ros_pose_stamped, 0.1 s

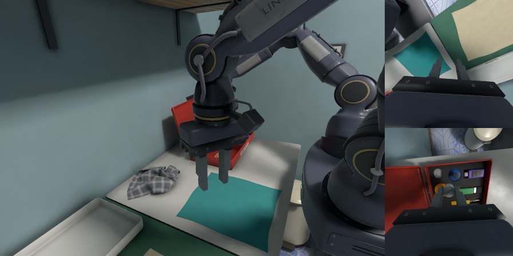R 539 -304 94, -1 -14 -99, -100 1 0, 29. L 332 314 211, 0 -1 -100, 57 82 0, 35. Base. Camera 190 631 451, 47 -81 -36, -87 -49 -4
right_pose: {position: {x: 0.5386, y: -0.3040, z: 0.0942}, orientation: {x: 0.704, y: -0.707, z: 0.047, w: 0.051}}
right_gripper: {position: 0.0287}
left_pose: {position: {x: 0.3319, y: 0.3144, z: 0.2107}, orientation: {x: 0.297, y: 0.955, z: -0.003, w: 0.003}}
left_gripper: {position: 0.0349}
base: {forward: 0.0000, left: 0.0000, turn_left: 0.000}

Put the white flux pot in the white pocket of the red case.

right_pose: {position: {x: 0.5642, y: -0.3334, z: 0.0883}, orientation: {x: 0.703, y: -0.707, z: 0.051, w: 0.050}}
right_gripper: {position: 0.0005}
base: {forward: 0.0000, left: -0.0001, turn_left: 0.000}
